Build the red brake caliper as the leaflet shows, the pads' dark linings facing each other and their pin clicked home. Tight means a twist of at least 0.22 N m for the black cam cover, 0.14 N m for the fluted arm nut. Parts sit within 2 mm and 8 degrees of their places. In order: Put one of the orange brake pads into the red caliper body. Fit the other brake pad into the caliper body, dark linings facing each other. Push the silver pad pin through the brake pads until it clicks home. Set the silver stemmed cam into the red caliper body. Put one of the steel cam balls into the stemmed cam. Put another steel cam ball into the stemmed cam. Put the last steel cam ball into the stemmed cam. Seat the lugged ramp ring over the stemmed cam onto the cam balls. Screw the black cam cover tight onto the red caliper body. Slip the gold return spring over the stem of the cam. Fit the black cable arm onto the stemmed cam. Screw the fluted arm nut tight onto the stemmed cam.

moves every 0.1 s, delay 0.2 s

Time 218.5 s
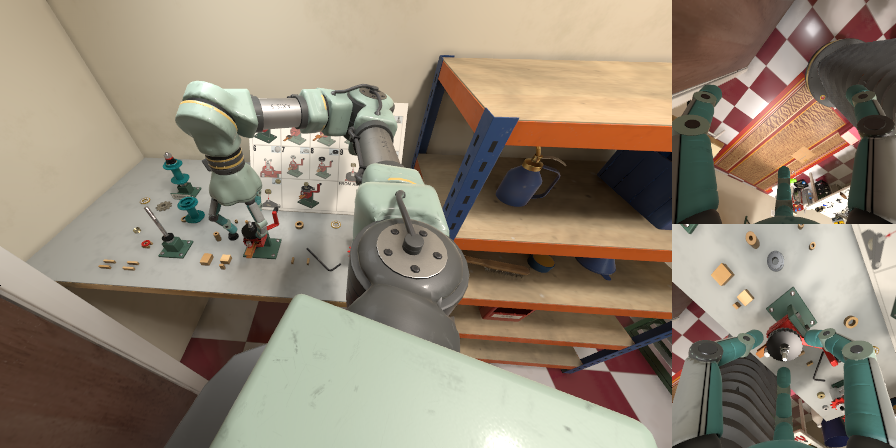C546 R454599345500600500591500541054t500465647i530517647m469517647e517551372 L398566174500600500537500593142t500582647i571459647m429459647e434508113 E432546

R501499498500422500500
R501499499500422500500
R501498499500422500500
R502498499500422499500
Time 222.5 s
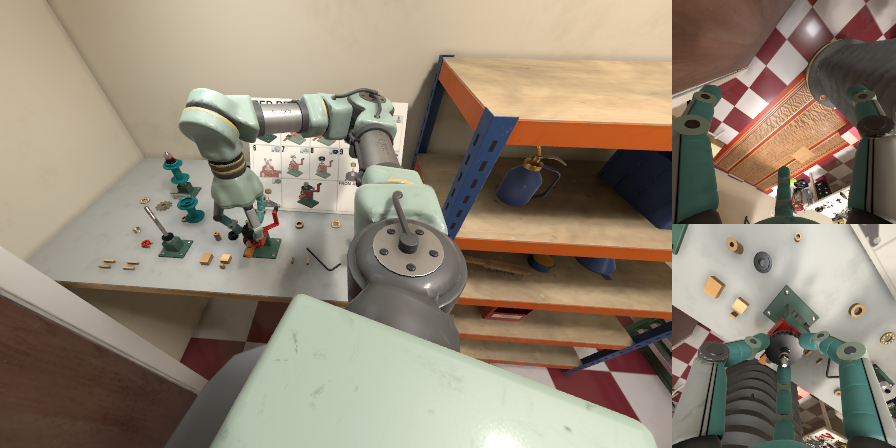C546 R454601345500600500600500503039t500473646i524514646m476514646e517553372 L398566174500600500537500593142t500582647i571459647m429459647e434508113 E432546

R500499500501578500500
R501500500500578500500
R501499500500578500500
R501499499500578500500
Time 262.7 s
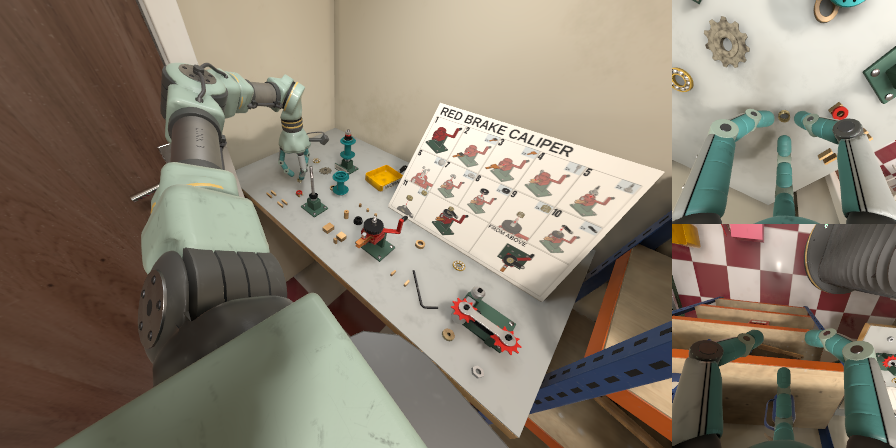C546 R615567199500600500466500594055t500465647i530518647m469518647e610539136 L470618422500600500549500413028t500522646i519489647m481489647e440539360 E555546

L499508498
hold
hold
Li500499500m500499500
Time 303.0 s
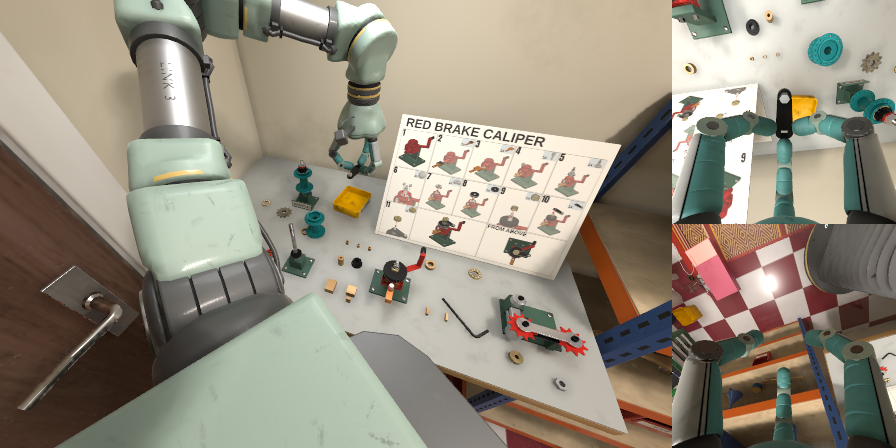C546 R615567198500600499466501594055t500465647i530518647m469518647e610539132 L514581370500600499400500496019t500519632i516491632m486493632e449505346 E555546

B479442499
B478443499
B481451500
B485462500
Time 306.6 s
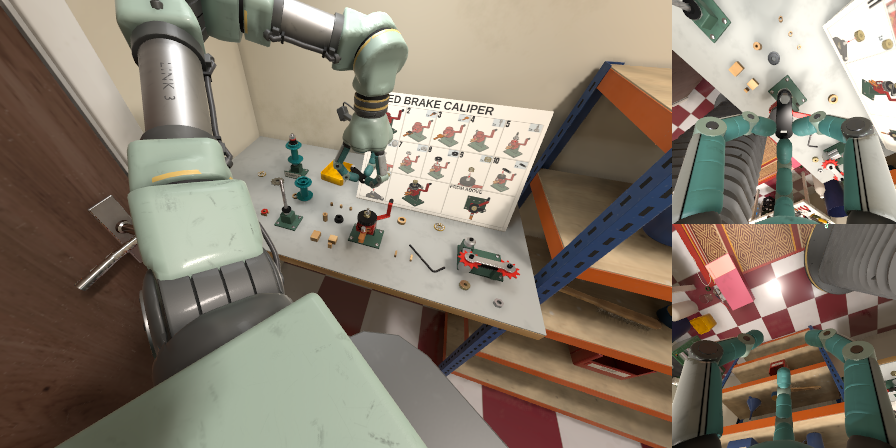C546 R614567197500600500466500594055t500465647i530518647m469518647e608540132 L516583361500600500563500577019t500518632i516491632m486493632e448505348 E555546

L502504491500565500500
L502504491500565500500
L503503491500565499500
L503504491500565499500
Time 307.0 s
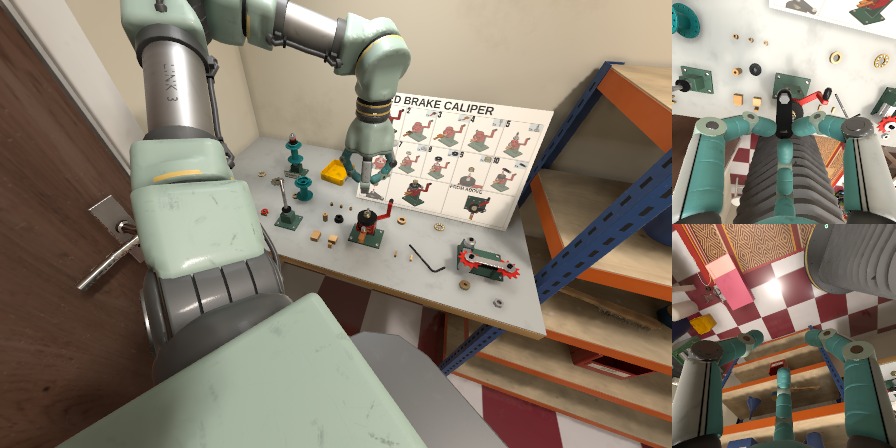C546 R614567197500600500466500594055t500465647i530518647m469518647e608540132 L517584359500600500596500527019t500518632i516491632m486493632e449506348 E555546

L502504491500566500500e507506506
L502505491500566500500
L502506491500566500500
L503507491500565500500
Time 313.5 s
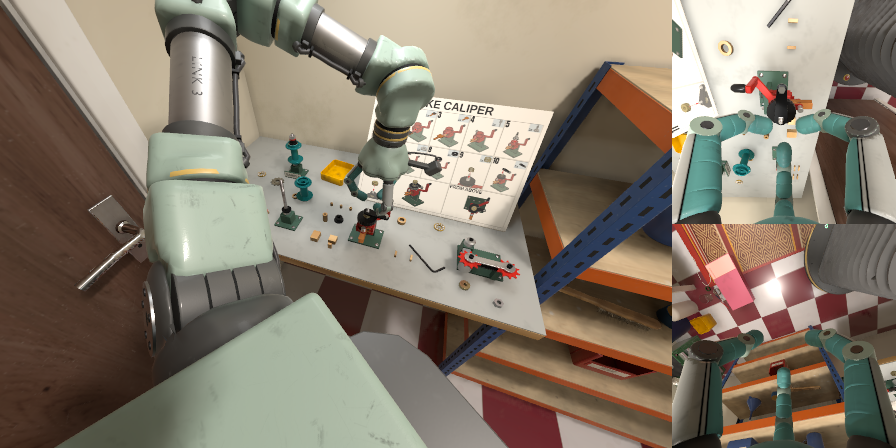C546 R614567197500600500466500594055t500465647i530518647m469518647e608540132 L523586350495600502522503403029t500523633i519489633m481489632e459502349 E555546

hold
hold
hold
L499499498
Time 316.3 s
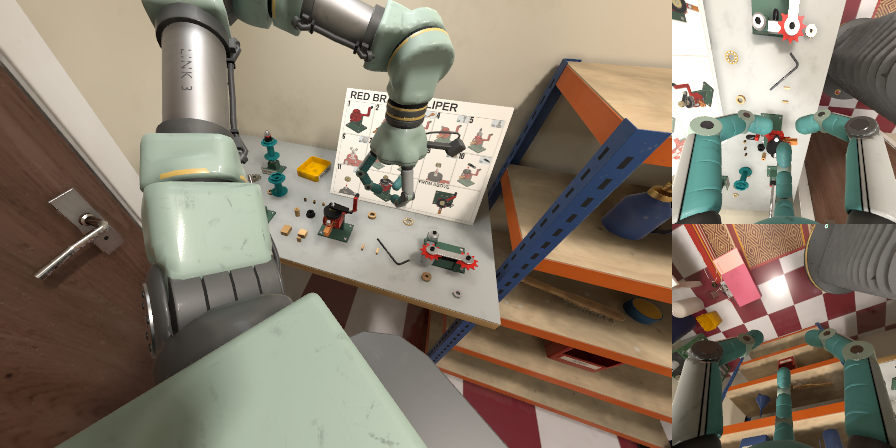C546 R614567197500600500466500594055t500465647i530518647m469518647e608540132 L528580345500600500537500407028t500522633i519489633m481489632e460499347 E555546

L518503480500436500500
L517504482500434500500e526501502
L516505483500434500500e523506506
L515505484500434500500e522509508
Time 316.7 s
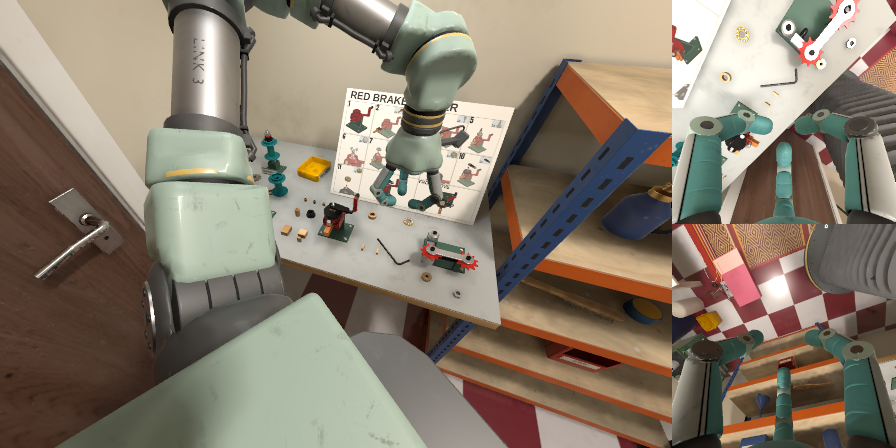C546 R614567197500600500466500594055t500465647i530518647m469518647e608540132 L533581340500600500581500442028t500522633i519489633m481489632e466496345 E555546

L514505484500434500500e521511509
L514505484501434500500e521511508
L514505483501433500500e520515510
L515505484501433499500e521512507
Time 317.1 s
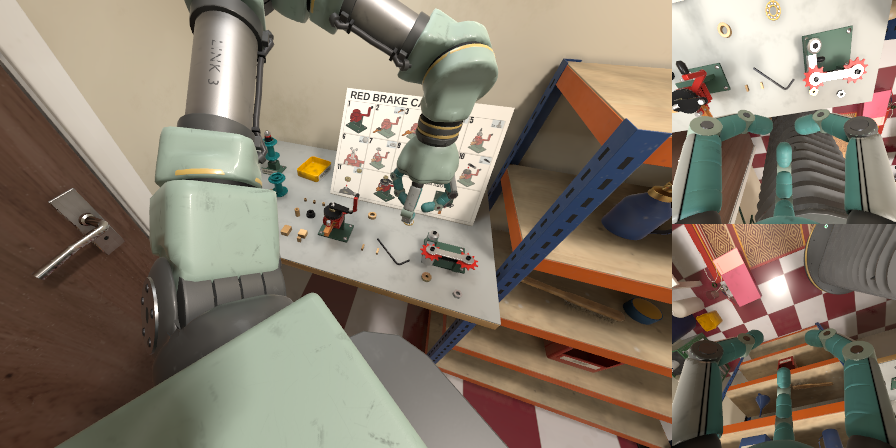C546 R614567197500600500466500594055t500465647i530518647m469518647e608539132 L539582335499600500598501518028t500522633i519489633m481489632e474497346 E555546

L515505484500434499500e522513508
L515505484500434499500e523512507
L516506483500434500500e525510505
L516508482500434500500e526509502
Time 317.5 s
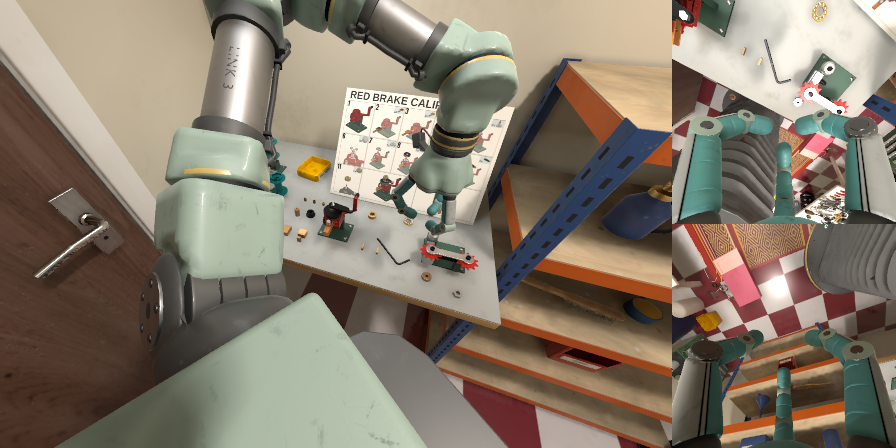C546 R614567197500600500466500594055t500465647i530518647m469518647e608539132 L543584331500600500563500578028t500522633i519489633m481489632e480500348 E555546

L517510481500434500500e527513504
L517513481500438499500e527515504
L513519485500453499500e524517507
L508524490500471500500e520517507
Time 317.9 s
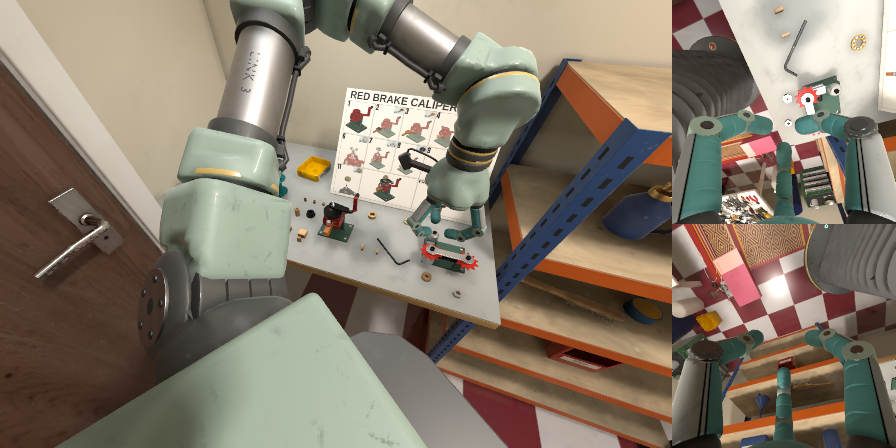C546 R614567197500600500466500594055t500465647i530518647m469518647e608539132 L549587326500600500497500600028t500522633i519489633m481489632e487502348 E555546

L503520494
L501512497500495500500
hold
hold
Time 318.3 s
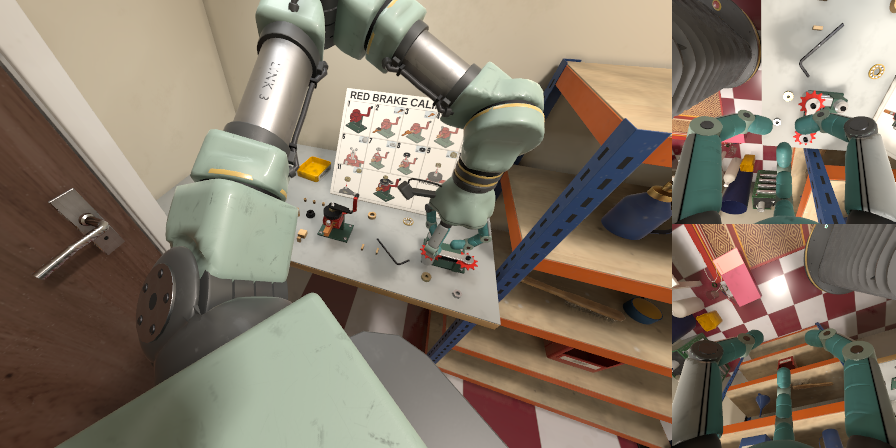C546 R614567197500600500466500594055t500465647i530518647m469518647e608539132 L551594324499600500472500596028t500522633i519489633m481489632e492506349 E555546

L499500498
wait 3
L499509498
L499520498
L498530498
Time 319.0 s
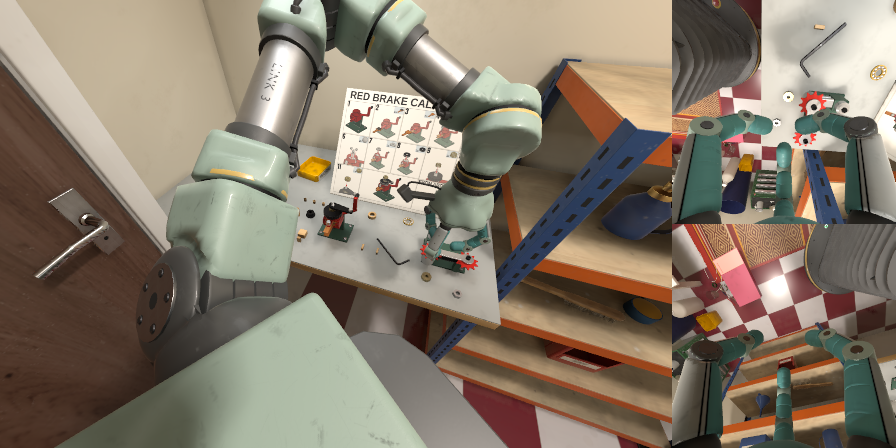C546 R614567197500600500466500594055t500465647i530518647m469518647e608539132 L551594324500600500472500596028t500522633i519489633m481489632e492506350 E555546

L498535498
L498536498
L498536498
L498534498
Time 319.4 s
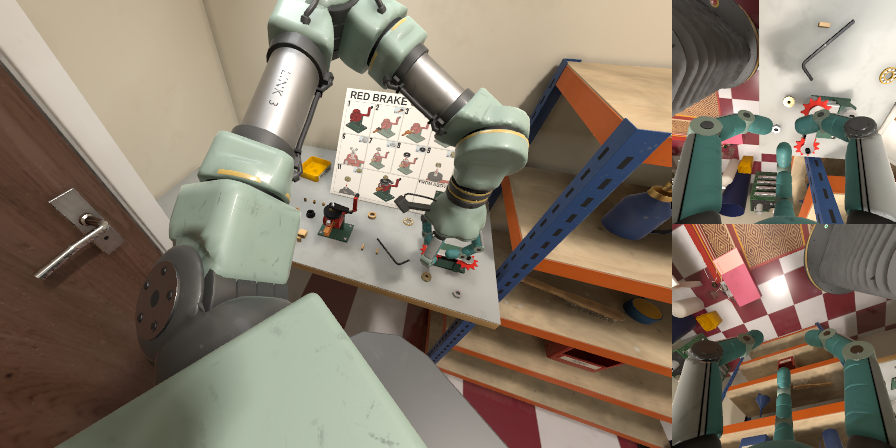C546 R614567197500600500466500594055t500465647i530518647m469518647e608539132 L550603324500600500472500596028t500522633i519489633m481489632e496511351 E555546

L498529498
L498519498e506519507
L498510498e502514506
Le500510504
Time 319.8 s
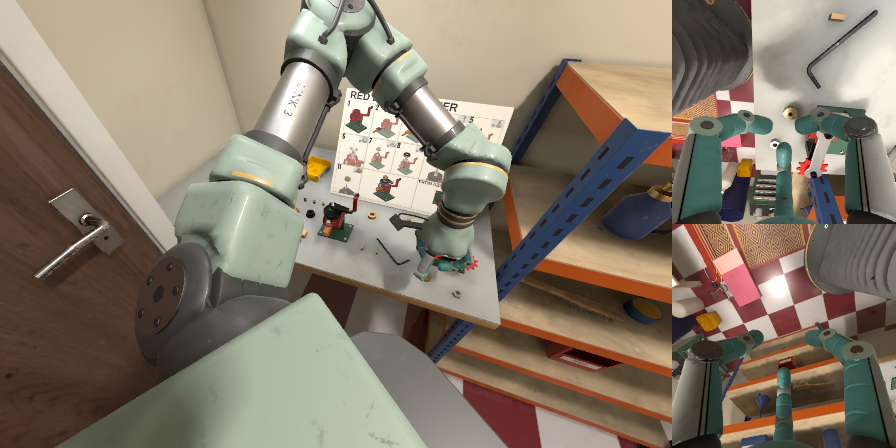C546 R614567197500600500466500594055t500465647i530518647m469518647e608539132 L550612324500600500472500596028t500522633i519489633m481489632e499515353 E555546

hold
hold
R500500498 L500499498
hold
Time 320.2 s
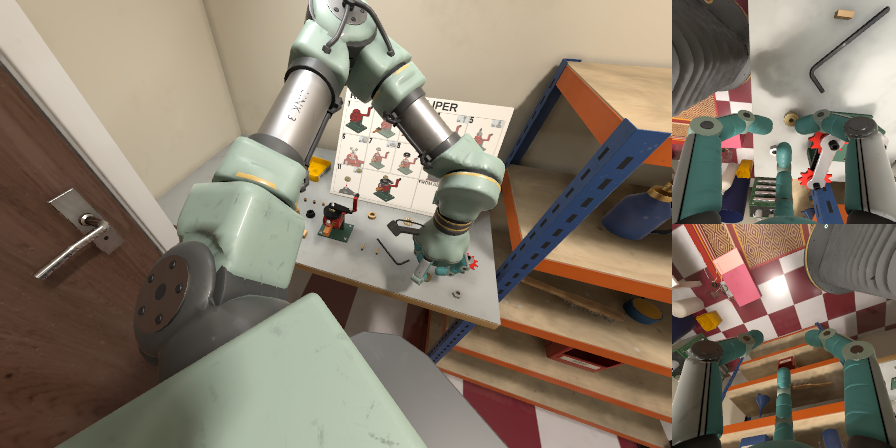C546 R614567197500600500466500594055t500465647i530518647m469518647e608539132 L550615324500600500472500596028t500522633i519489633m481489632e499517354 E555546

hold
L500503498500498500500t500509500i507496500m493496500
L500507498500495500500
L500511498500494500500
L499513498500493500500
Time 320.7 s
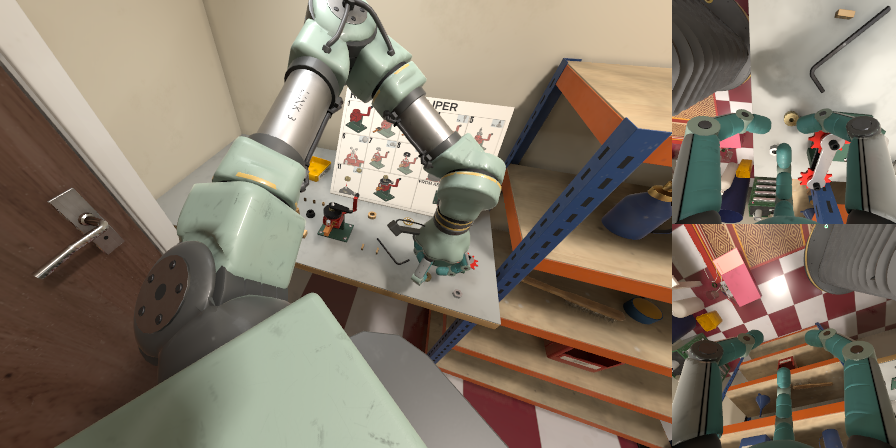C546 R614567197500600500466500594055t500465647i530518647m469518647e608539132 L550615324500600500471500596036t500527633i522487633m478487632e500517354 E555546

L499515498
L499516498
L500517498
L500517499
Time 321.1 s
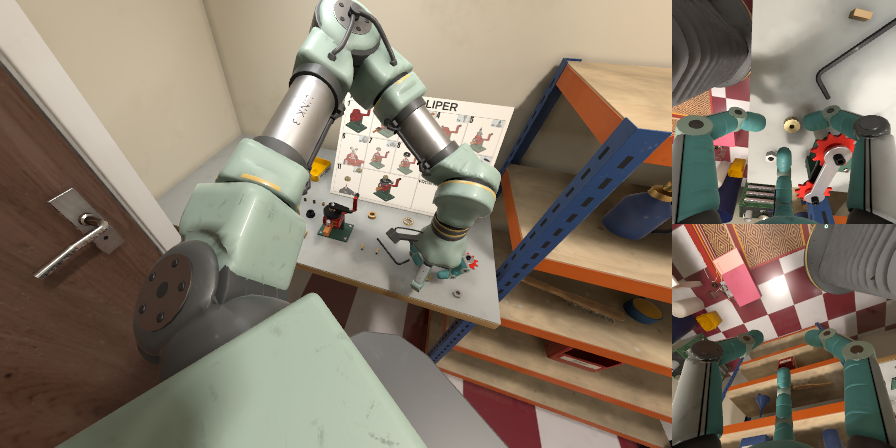C546 R614567197500600500466500594055t500465647i530518647m469518647e608539132 L550619324500600500465500594045t500531633i526485633m474485632e501520354 E555546

L500514501
L500510503
L500506505
L500503505
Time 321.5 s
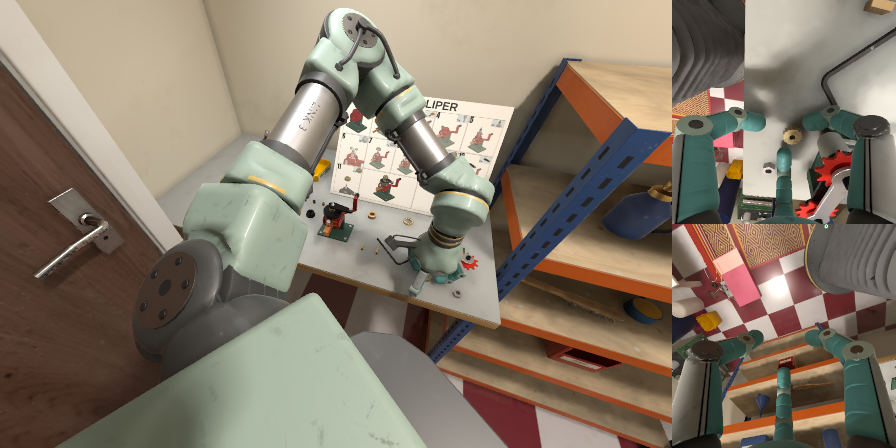C546 R614567197500600500466500594055t500465647i530518647m469518647e608539132 L550625324500600500465500594045t500531633i526485633m474485632e503524355 E555546

L500502503
hold
hold
hold
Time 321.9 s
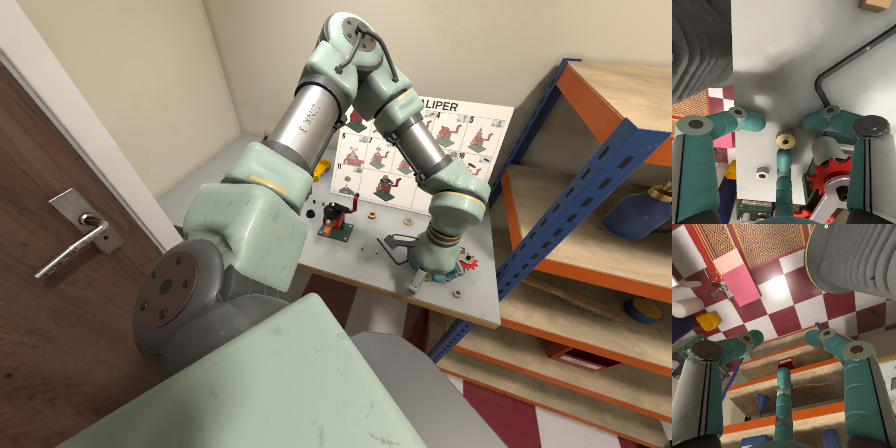C546 R614567197500600500466500594055t500465647i530518647m469518647e608539132 L550626326500600500465500594045t500531633i526485633m474485632e503524355 E555546

hold
hold
Li501500500
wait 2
Lt500497500i496503500m504502500
hold
Lt500496500i496502500m504502500
Lt500495500i496502500m504502500
Lt500495500i496502500m504502500
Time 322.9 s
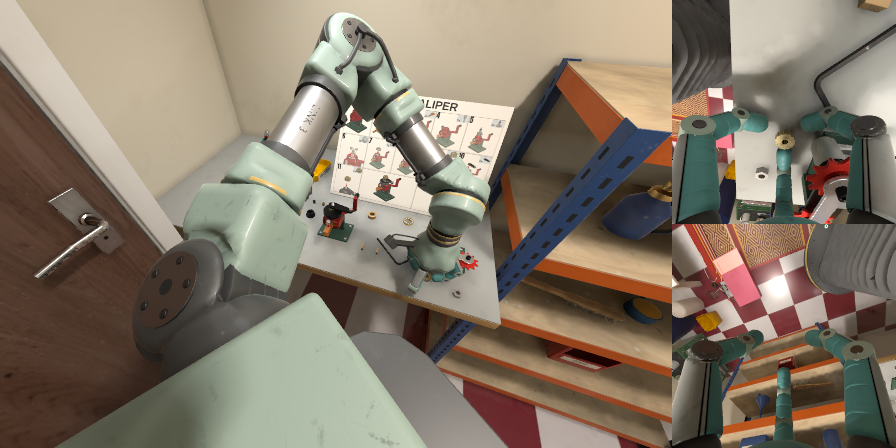C546 R614567197500600500466500594055t500465647i530518647m469518647e608539132 L550626326500600500465500594037t500528633i523487632m478487632e503524355 E555546

Li496502500m504502500
Lt500497500i496502500m504502500
Lt500497500i496502500m504503500
Lt500496500i496502500m504503500
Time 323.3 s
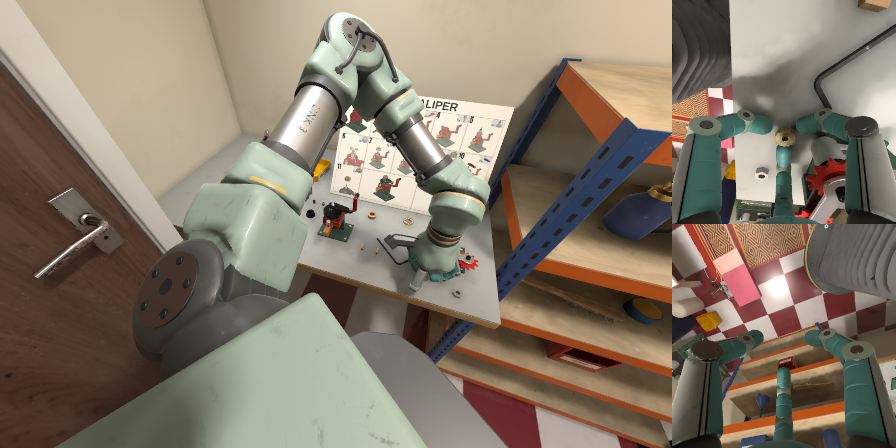C546 R614567197500600500466500594055t500465647i530518647m469518647e608539132 L550626326500600500465500594027t500523633i518489632m482489632e503524355 E555546

Lt500496500i496502500m504503500
Lt500496500i496503500m504502500
Lt500501500i496503500m500499500
Lt500499499i497502498m503502498
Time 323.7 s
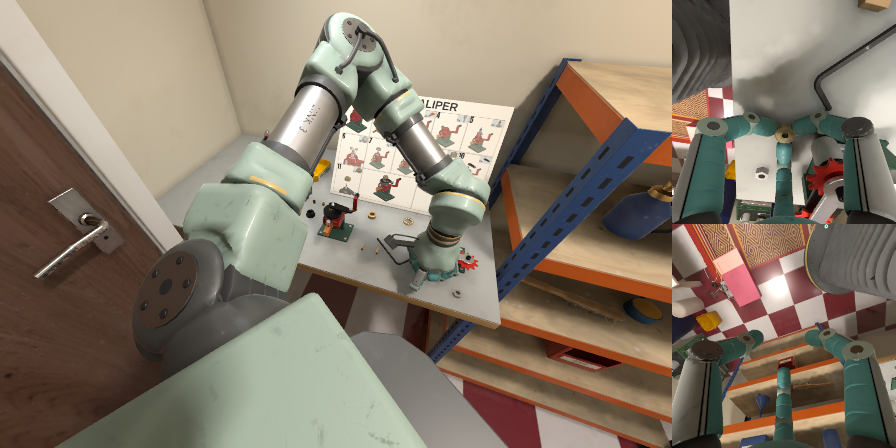C546 R614567197500600500466500594055t500465647i530518647m469518647e608539132 L550626326500600500465500594019t500519633i514491633m486492633e503524355 E555546

Lt500496497i494503495m507504495
Lt500495497
Lm506503496
hold
Li496502498
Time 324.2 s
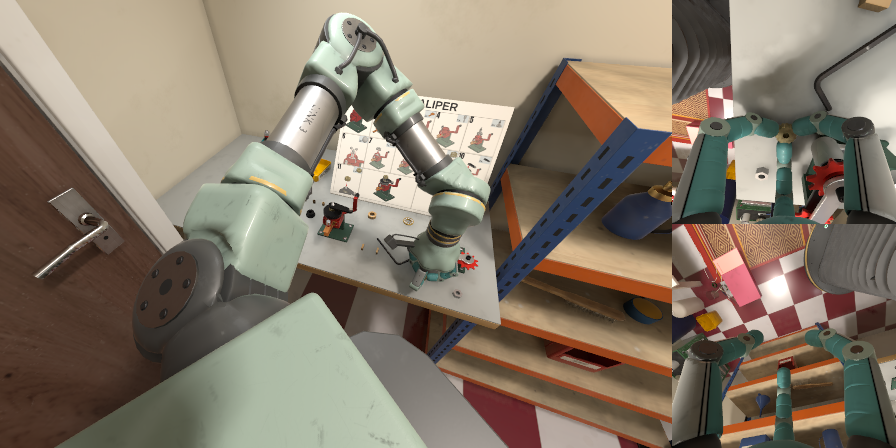C546 R614567197500600500466500594055t500465647i530518647m469518647e608539132 L550626326500600500465500594017t500519632i513493632m486493632e503524355 E555546

hold
hold
L499497496
L499494495i495503497m505504497
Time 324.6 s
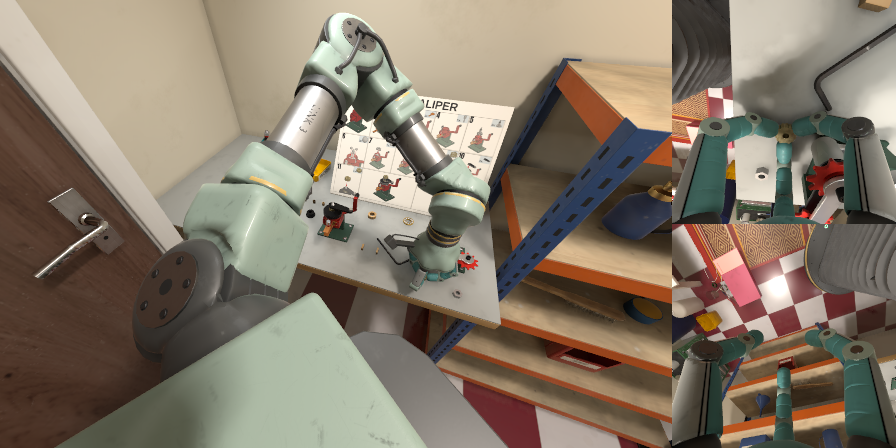C546 R614567197500600500466500594055t500465647i530518647m469518647e608539132 L550626326500600500465500594017t500519632i513492632m487492632e503524355 E555546

L499491492
L498488491i494503496
L499484492m506504496
L499479495t500495497
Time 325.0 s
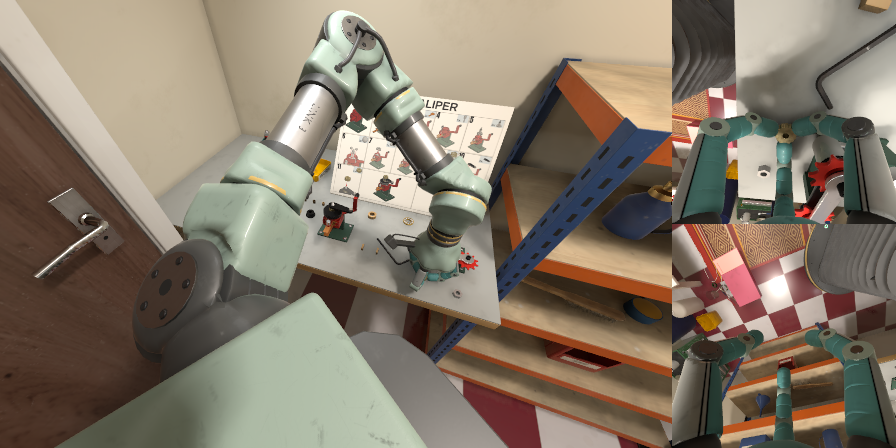C546 R614567197500600500466500594055t500465647i530518647m469518647e608539132 L550624325500600500465500594017t500519632i513492632m486493632e503523355 E555546

L499476497
L499474498m507504496
L499474498i494504496
L500476498
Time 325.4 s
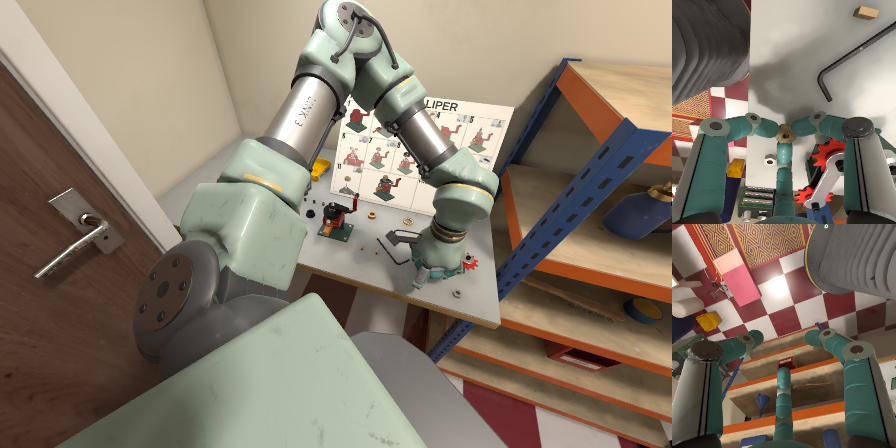C546 R614567197500600500466500594055t500465647i530518647m469518647e608539132 L550619324500600500465500594017t500518632i513492632m486493632e501520354 E555546

L500482498
hold
Lm507504495
Li493504496
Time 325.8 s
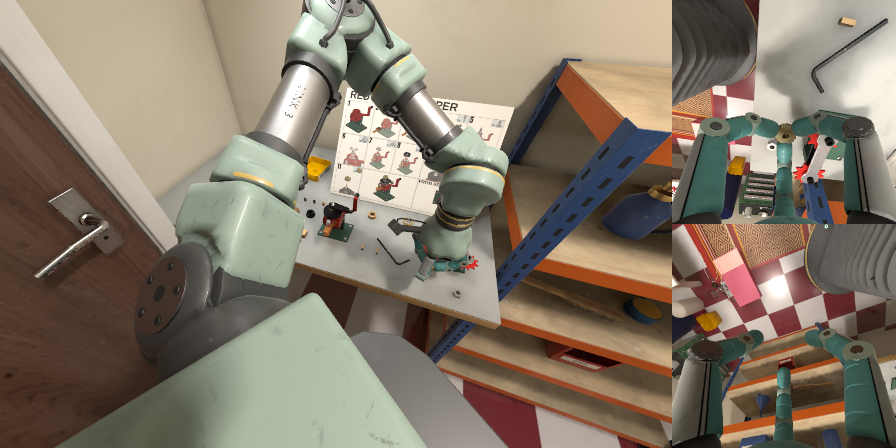C546 R614567197500600500466500594055t500465647i530518647m469518647e608539132 L550611324500600500465500594017t500518632i513493632m487493632e498514353 E555546

Lt500494497m508505495
hold
L497496500500498500500
L492489503500495500500
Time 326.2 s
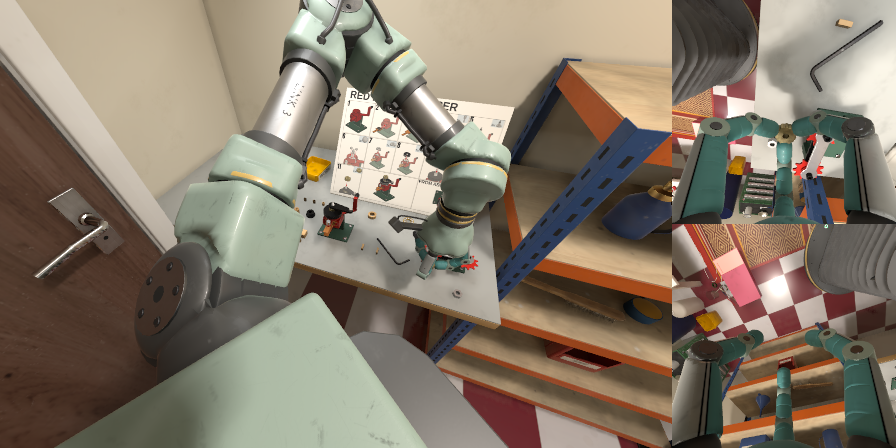C546 R614567197500600500466500594055t500465647i530518647m469518647e608539132 L550611324500600500465500594016t500518632i513493632m487493632e498514353 E555546

L481482510500487500500
L468477519500477500500e452498511
L457476527501466500500e437501513
L450475532500458500500
